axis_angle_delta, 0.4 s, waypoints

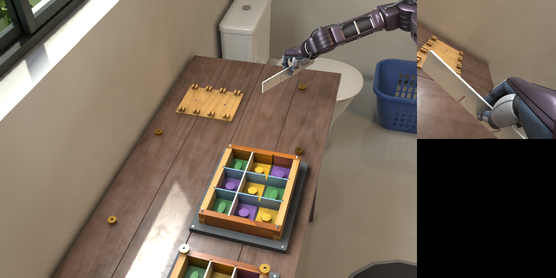R 537 -401 133, 12 -6 -99, 86 -49 14, 0, tips 13 35 104, 20 45 105, 5 45 106, -8 36 47, -18 35 43. Base. Camera 308 958 1076, 28 -69 -67, -95 -31 -7

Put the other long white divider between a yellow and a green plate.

position: -0.3 7.3 2.4; rotation: 0.27 0.46 0.84 5.6; thumb: 0.6 3.8 -2.6; index: -0.4 -2.0 -1.1; middle: -0.2 -2.2 -1.5; ring: 0.0 -0.1 0.0; little: 0.0 0.0 0.0
